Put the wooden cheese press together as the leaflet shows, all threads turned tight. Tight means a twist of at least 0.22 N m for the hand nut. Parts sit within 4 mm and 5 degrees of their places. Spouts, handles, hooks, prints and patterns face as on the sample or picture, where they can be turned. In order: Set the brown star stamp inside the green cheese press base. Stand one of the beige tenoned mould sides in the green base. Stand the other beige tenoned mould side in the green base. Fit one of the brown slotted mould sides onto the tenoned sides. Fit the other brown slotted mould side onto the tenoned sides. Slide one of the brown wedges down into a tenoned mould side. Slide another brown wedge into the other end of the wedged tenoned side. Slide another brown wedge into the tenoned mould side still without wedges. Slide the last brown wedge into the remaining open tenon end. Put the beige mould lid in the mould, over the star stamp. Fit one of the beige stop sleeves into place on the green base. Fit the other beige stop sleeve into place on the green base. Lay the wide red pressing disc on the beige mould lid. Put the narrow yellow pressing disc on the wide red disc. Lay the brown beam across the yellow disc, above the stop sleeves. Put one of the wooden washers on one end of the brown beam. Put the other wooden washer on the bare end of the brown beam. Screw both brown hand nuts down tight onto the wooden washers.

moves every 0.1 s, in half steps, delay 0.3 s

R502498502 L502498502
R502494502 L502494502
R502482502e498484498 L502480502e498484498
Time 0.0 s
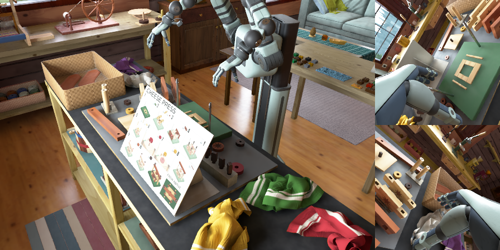C533 R464632642500600501404500473081t513490603i518589604m503590605r489590602e535571701 L541638548501600500596499527080t513510603i518411604m503411605r489410602e571567610

R502464502e498466498 L502464502e498466500
R502448502e500456498 L502450502e500454500
R503446503e502456498 L503446503e502456502
R500450502e500458498 L500448502e500458502
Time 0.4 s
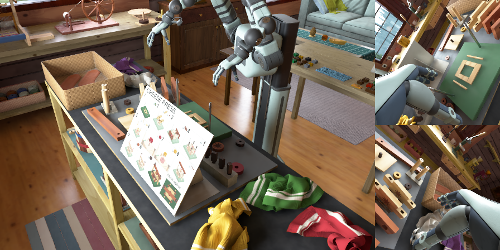C533 R464628642500600501404500473081t513490603i518589604m503590605r489590602e535567701 L541634548501600500596499527080t513510603i518411604m503411605r489410602e571563610

R500456502e498460498 L500456502e498460500
R500460502e498460498 L500460502e498460498
R502460502e498460498 L502462502e496460499
R502468502e494460499 L502468502e493460495
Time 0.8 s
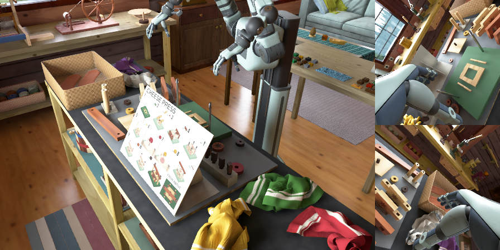C533 R464617642500600501404500473081t513490603i518589604m503590605r489590602e535558700 L541624548501600500596499527080t513510603i518411604m503411605r489410602e572554611

R503484503e492474502 Le493474495
hold
R502500502
L502496502
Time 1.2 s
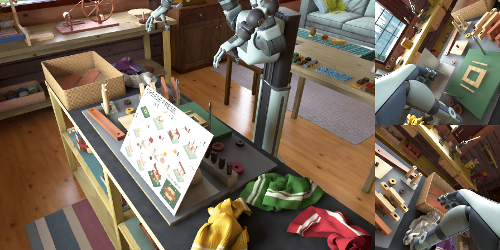C533 R464611642500600501404500473081t513490603i518589604m503590605r489590602e535550701 L541618548501600500596499527080t513510603i518411604m503411605r489410602e571546610

hold
hold
B501504502
B501512506
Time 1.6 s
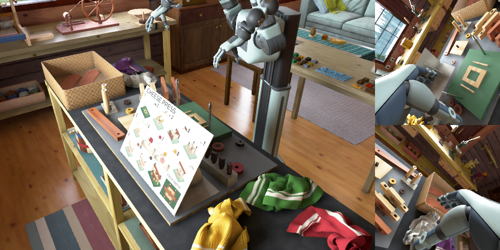C533 R464611642500600501404500473081t513490603i518589604m503590605r489590602e535550701 L541618548501600500596499527080t513510603i518411604m503411605r489410602e571546610

B502521512
B503531517
B505539522
L504502491 B506547525
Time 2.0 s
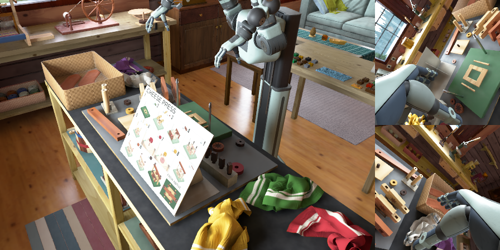C533 R465611638500600500404500472081t513490603i518589604m503590605r489590602e535550695 L543617544501600500596499528080t513510603i518411604m503411605r489410602e573546605

B506553529
B506558532
B506561534
B506564535
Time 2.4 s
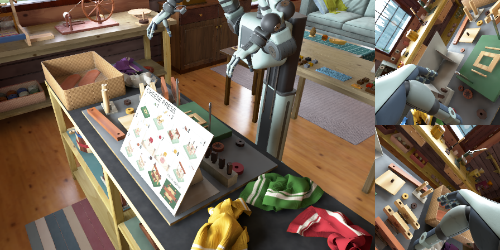C533 R469611612500600501406500466081t513490603i518589604m503590605r489590602e535551679 L553618524501600500594499534080t513510603i518411604m503411605r489410602e578546591

B506566536
B506565536
B506564535
B506560533
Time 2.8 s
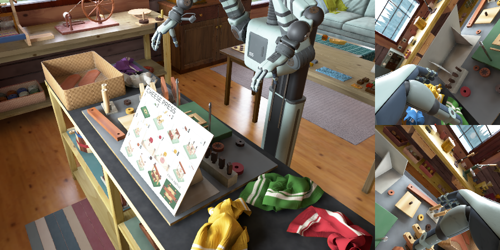C533 R479611574500600501410500457081t513490603i518589604m503590605r489590602e538550647 L571618494501600500590499543080t513510603i518411604m503411605r489410602e589546564

B506555530
B505549527
B504542523
B504535519
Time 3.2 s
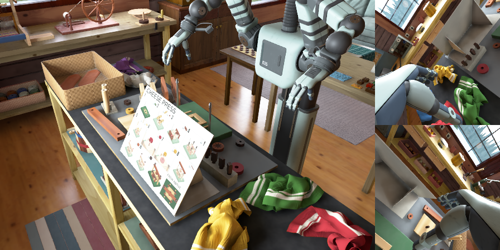C533 R494611535500600501415500448081t513490603i518589604m503590605r489590602e545550615 L593618465501600501585499552080t513510603i518411604m503411605r489410602e604546537

B503526514
B502516510
B501507505
hold
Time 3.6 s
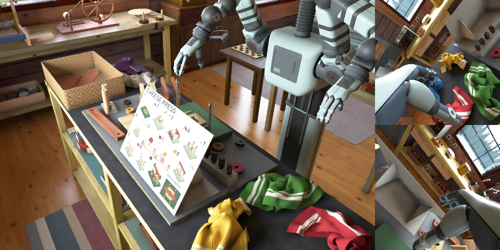C533 R506611510500600501418500442081t513490603i518589604m503590605r489590602e553550590 L610618447501600501582499558080t513510603i518411604m503411605r489410602e617546517

hold
hold
hold
hold
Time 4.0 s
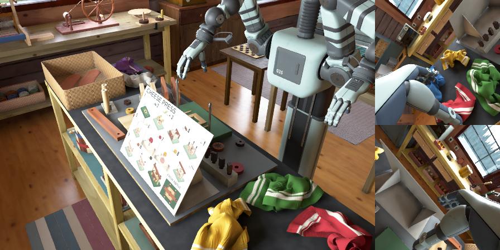C533 R507611508500600501419500442081t513490603i518589604m503590605r489590602e553550587 L611617446501600500581499558080t513510603i518411604m503411605r489410602e619546515

hold
hold
hold
hold
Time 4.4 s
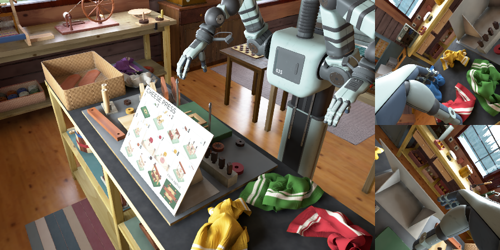C533 R507611508500600501419500442081t513490603i518589604m503590605r489590602e553550587 L612618446501600501581499558080t513510603i518411604m503411605r489410602e619546515

Re515494493
Re532488489
Re544486484
Re543488482
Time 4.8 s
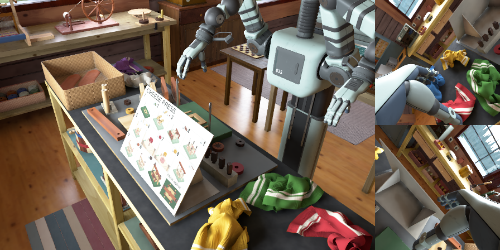C533 R507611508500600501419500442081t513490603i518589604m503590605r489590602e553550587 L611618446501600501581499558080t513510603i518411604m503411605r489410602e619546515

R502498502e542490478
Re542494476
R498500500502508498500
R494502499507520492500
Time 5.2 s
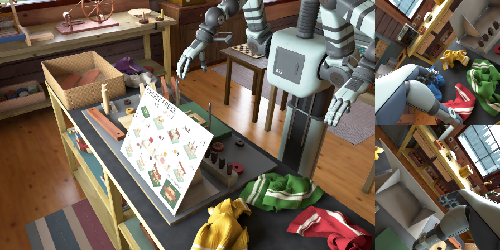C533 R507611508500600501419501442081t513490603i518589604m503590605r489590602e564547583 L612617446501600500581499558080t513510603i518411604m503411605r489410602e619546515

R489502496509532486500
R487504495510542479500
R487502495509548477500
R489502496509552475500
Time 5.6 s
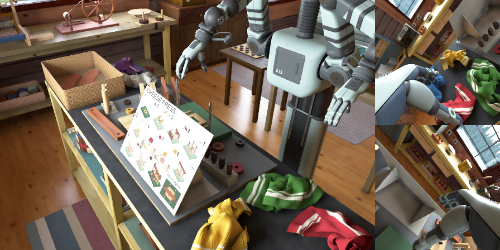C533 R506611507506600504412507453081t513490603i518589604m503590605r489590602e567549577 L612618446501600500581499558080t513510603i518411604m503411605r489410602e619546515

R492502500507550476500
R490502500505550474500
R490502500500550473500
R490504502498550474500
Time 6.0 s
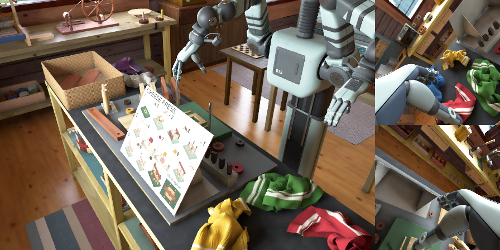C533 R504612506522597506404523483081t513490603i518589604m503590605r489590602e564554568 L611618446501600501581499558080t513510603i518411604m503411605r489410602e619546515

R491504504498550474500e466544475
R493504504496550474500e463542482
R493502504492550475500e461540488
R491502504489550476500e460538495
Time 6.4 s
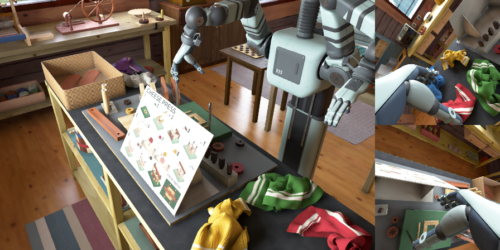C533 R502613505542590492412543521081t513490603i518589604m503590605r489590602e557566558 L612618446501600501581499558080t513510603i518411604m503411605r489410602e619546515

R491504506489550476500
R493504506487550478500
R493504504483550479500
R495504503482548482500
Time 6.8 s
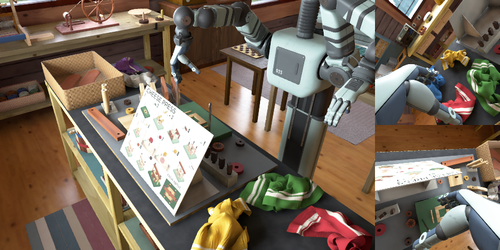C533 R501613504550581469434559546081t513490603i518589604m503590605r489590602e549573557 L612618446501600501581499558080t513510603i518411604m503411605r489410602e619546515

R495504503484542485500
R495504503487534489500
R497502503492522493500
hold
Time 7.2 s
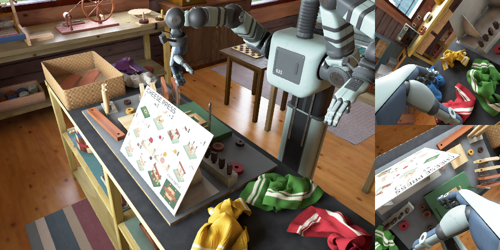C533 R499614503546570446458571557081t513490603i518589604m503590605r489590602e545574559 L612618446501600501581499558080t513510603i518411604m503411605r489410602e619546515

R502500502498502500500
hold
R503498503
hold
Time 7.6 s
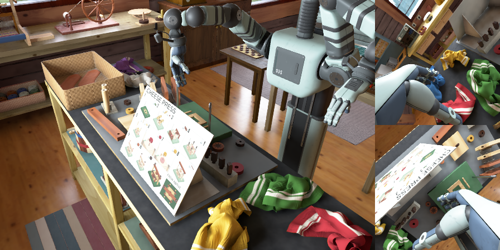C533 R498614503541566437469575558081t513490603i518589604m503590605r489590602e543574561 L611618446501600501581499558080t513510603i518411604m503411605r489410602e619546515

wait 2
R503498505
hold
R503498505
hold
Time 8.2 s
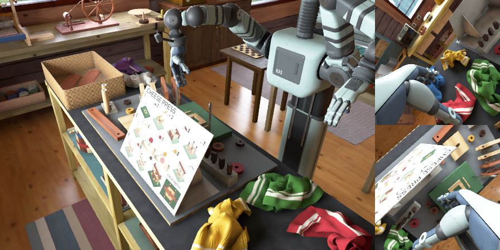C533 R498614503541565437469576558081t513490603i518589604m503590605r489590602e543573562 L612618446501600501581499558080t513510603i518411604m503411605r489410602e619546515

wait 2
Rr500498500
Ri501500500m501500500r500479500
R503500503i502500500r501454487
Rm502500500r502449465
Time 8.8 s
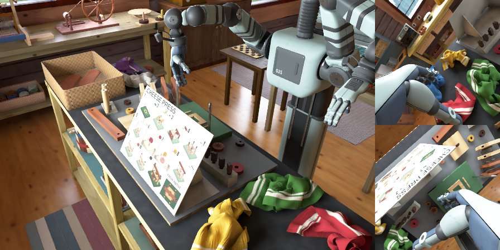C533 R498614503541565437469576558081t513490603i518589604m503590605r489590602e543573562 L612618446501600501581499558080t513510603i518411604m503411605r489410602e619546515

Rr502466454
Rr501489468
Rr501498485
Rr500500495
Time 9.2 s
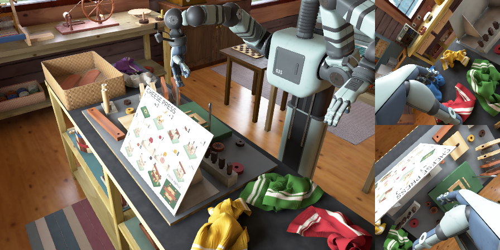C533 R498614503541565437469575558081t513490603i519589604m505590605r491539581e543573562 L612618446501600501581499558080t513510603i518411604m503411605r489410602e619546515

R503502505500496500500t500502501i500495501m500498500
R509516512502482502500t500505501i500492501m500495500
R516530519505468505500
R519540522508454507500t500504501m500495500
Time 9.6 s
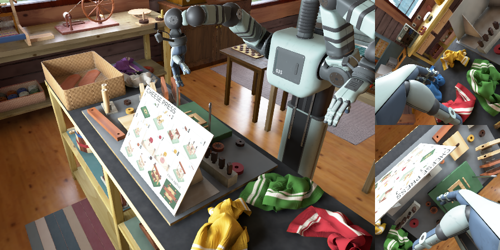C533 R498614503542566437468575557081t513490603i520588605m505589605r492534556e543573562 L612618446501600501581499558080t513510603i518411604m503411605r489410602e619546515

R522542524508444508500t500503500i501500500m500499500
R519540522507442511500t500513502i500495501m500495501r500500499
R519538520507442511500t500501500i500499500m500498500r500499500
R516536517505440511500t500505501i500497500m500497500r500499500
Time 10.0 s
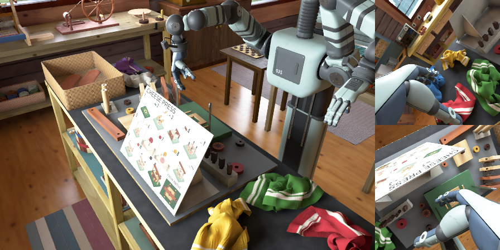C533 R502622508556570456449571548075t513495605i520581605m505584605r491534555e543570564 L612618446501600501581499558080t513510603i518411604m503411605r489410602e619546515

R516536515505440513500t500516500i499492500m500491499r500500498
R515534511503442514500t500501500i500499500m500498500r500501500
R514534509501442512500t500494499i500504500m500502500
R511534506499440513500r500500502
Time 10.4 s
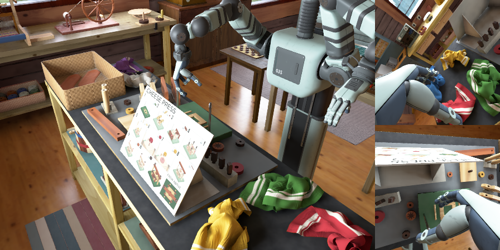C533 R505629511563575481429566527066t513501605i520578606m505581605r491533555e544568566 L612618446501600501581499558080t513510603i518411604m503411605r489410602e619546515

R511534504499440513500
R510534498497442513500
R508532492496442511500
R508532488494440511500
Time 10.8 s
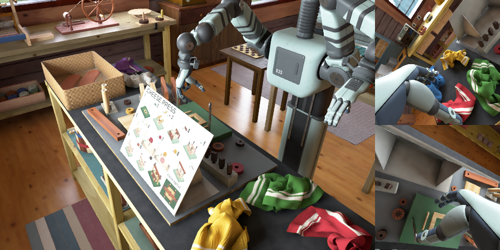C533 R508638514557582511419558489070t513499605i520580606m505581605r491534556e546566567 L612618446501600501581499558080t513510603i518411604m503411605r489410602e619546515

R507530486492440512500
R507528484492442510500
R507528484492442508500
R509530486490442508500
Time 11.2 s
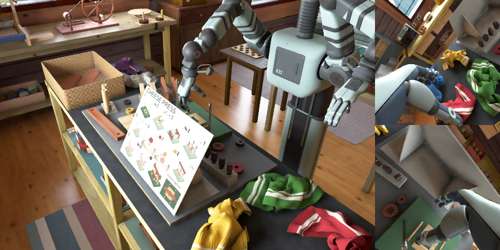C533 R509645511540587530427550453071t513498605i520580606m505581605r491534556e547565567 L612618446501600501581499558080t513510603i518411604m503411605r489410602e619546515

R511528487489442507500
R514526489489442507500e485506507
R516528490487440505500
R517528494486440503500
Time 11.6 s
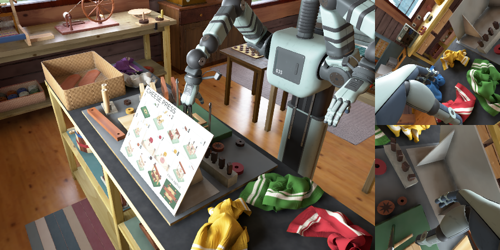C533 R510651508521591537451542424071t513498605i520580606m505581605r491534556e546566566 L612618446501600501581499558080t513510603i518411604m503411605r489410602e619546515

R518530498488442503500
R520530500488440501500
R521530502487440499500
R521528503487440499500
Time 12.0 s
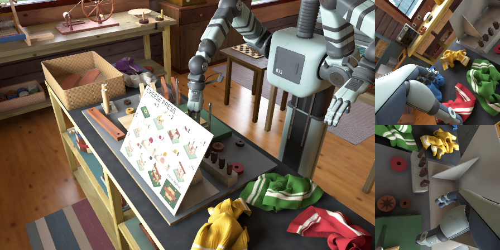C533 R512656506505594535483535408071t513498605i520580606m505581605r491534556e543567568 L612618446501600501581499558080t513510603i518411604m503411605r489410602e619546515

R522530505487442497500
R522530505489442494500
R522530507489440494500
R523530509490440494500
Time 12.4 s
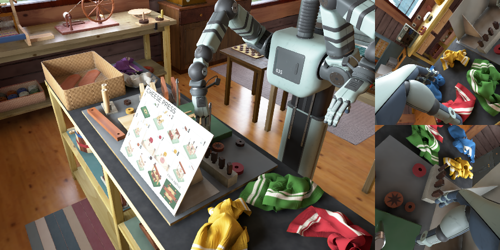C533 R516664506491597524529525408071t513498605i520580606m505581605r491534556e539570569 L612618446501600501581499558080t513510603i518411604m503411605r489410602e619546515

R523530511490440492500
R525532511492440492500
R525534513493442489500
R527536512493440489500
